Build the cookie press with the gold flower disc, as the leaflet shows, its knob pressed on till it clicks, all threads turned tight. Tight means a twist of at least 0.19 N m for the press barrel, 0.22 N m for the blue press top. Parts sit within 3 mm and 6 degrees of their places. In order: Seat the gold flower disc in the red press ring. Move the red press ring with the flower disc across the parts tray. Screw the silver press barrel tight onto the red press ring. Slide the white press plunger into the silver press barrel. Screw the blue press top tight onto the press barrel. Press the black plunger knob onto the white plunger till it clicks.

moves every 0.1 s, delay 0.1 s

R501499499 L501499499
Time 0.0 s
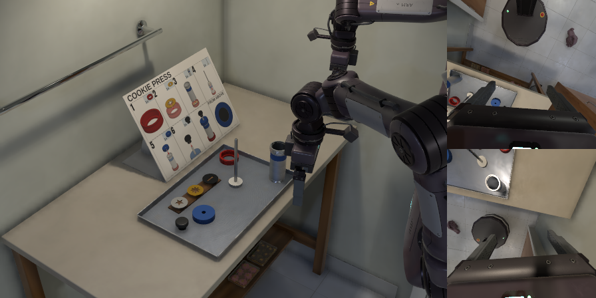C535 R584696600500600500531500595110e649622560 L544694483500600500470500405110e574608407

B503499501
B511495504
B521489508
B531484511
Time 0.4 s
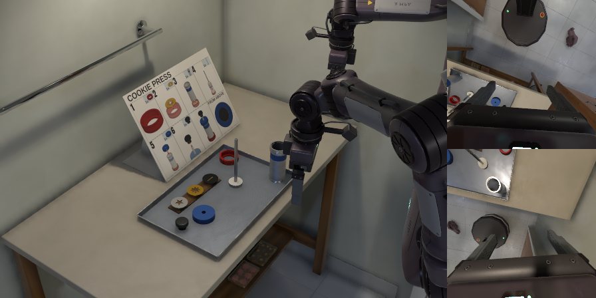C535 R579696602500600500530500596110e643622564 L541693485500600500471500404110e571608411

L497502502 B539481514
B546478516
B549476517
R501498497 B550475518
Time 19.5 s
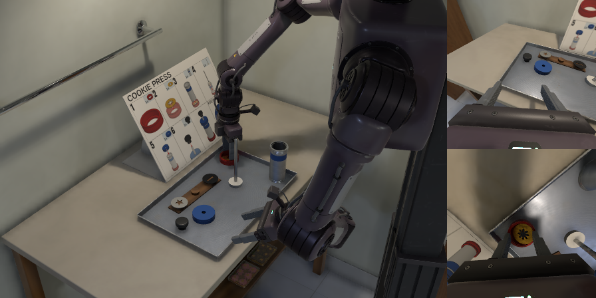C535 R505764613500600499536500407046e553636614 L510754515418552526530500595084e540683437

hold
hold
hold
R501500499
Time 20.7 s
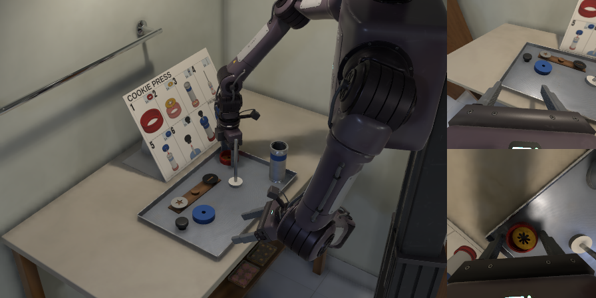C535 R505769613500600500536500407078e551639612 L510754515418552526530500595084e540683437

hold
R500499499500500500500
hold
hold
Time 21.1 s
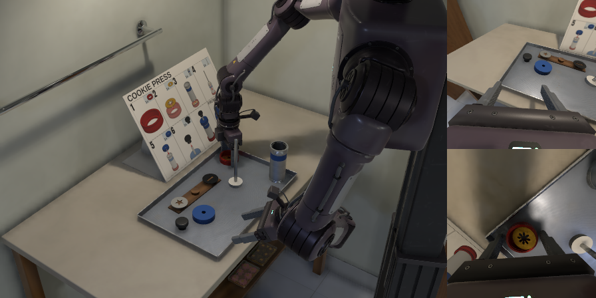C535 R505769613500600500535500406064e551639612 L510754515418552526530500595084e540683437

hold
hold
hold
R501489498500500500495
R500481496500499500500
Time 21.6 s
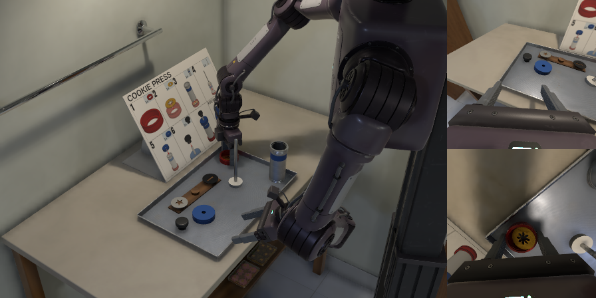C535 R505767613500600500536500407063e551638613 L510754515418552526530500595084e540683437

R492479486500495500500
R485482472500491500500
R476490458500486500500
R470498449500483500500
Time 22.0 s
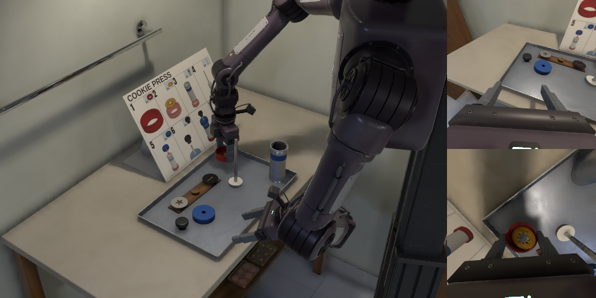C535 R499760602500600500548500412063e548635612 L510754515418551526530500595084e540683437

R467502442501481500500
R467502441501481500500
R469502444500483500500
R473503451500485501500
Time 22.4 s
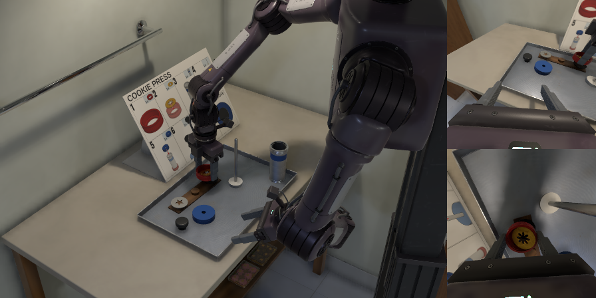C535 R483762577500600500570500429063e532639597 L510754514418552526530500595084e540683437

R484504469500488501500
R494503487500492500500
R499501497500496500500
hold
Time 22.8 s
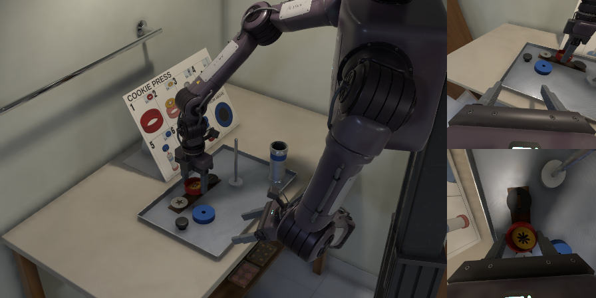C535 R478764569500600500579500439063e528641590 L510754514418552526530500595084e540683437

hold
hold
R501502499
R501506499
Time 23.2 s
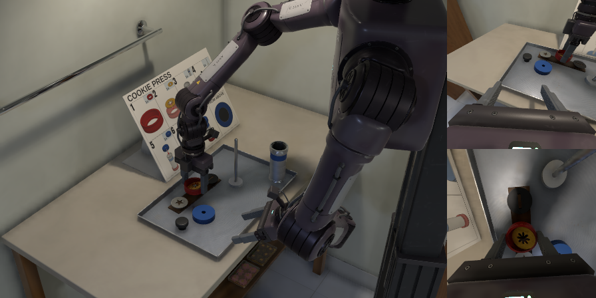C535 R478764569500600500579500439063e528642590 L510754515418552526530500595084e540683437

R501507499
R501505499
R502504499
R502503499
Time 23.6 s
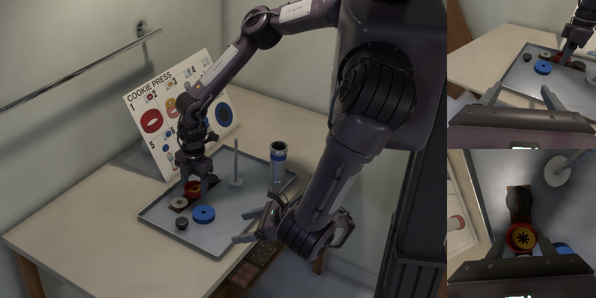C535 R478767569500600500579500439063e527644588 L510754515418552526530500595084e540683437

R502501498
R503499497
R504499497
R503499497
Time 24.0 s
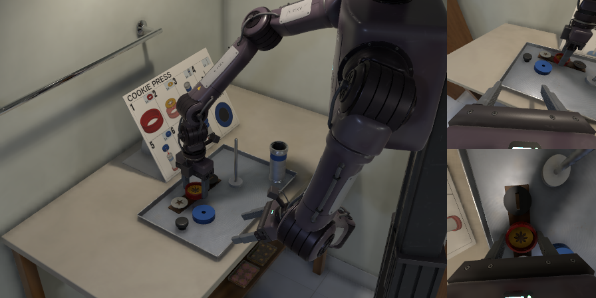C535 R479768568500600500579500439063e528644588 L510754515418552526530500595084e540683437

hold
hold
hold
R501496500
R500493500
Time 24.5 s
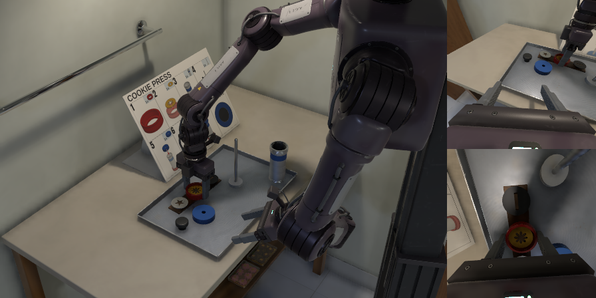C535 R480767568500600500579500439063e528644589 L510754515418552526530500595084e540683437

R499489501
R500487499
R502486496500501500500
R504486491500503500500
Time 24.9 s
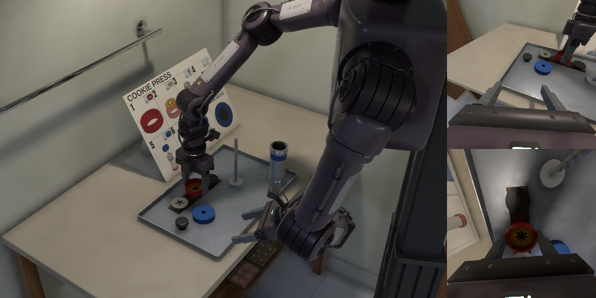C535 R479762568500600500578500438063e528640591 L510754515418552526530500595084e540683437

R508490474500510500500
R513495457500517500500
R517498445500520500500e494510484
R519499440500522500500
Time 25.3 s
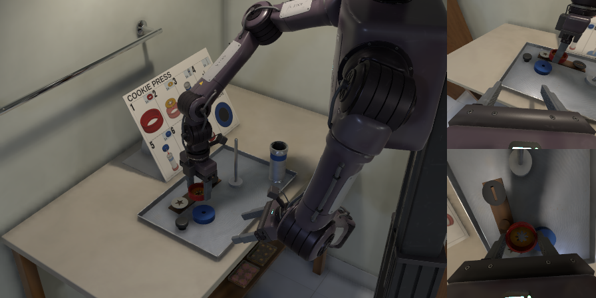C535 R484760552500600500563500422063e527642589 L510754515418552526530500595084e540683437

R520501436500523500500
R520503436500523500500
R516507447500522500500
R512512462500520500500
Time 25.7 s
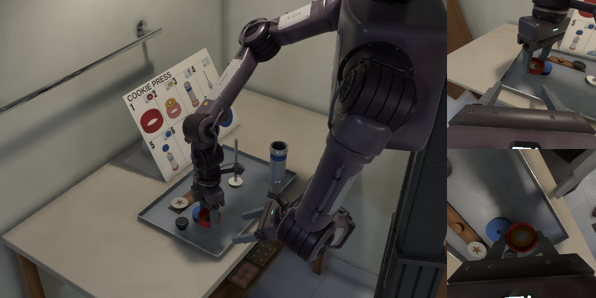C535 R491762525500600500533500406063e526651577 L510754514418552526530500595084e540683437

R507513480500514500500
R503511493499507500500
R501510499499504500500
R502509499500504500515
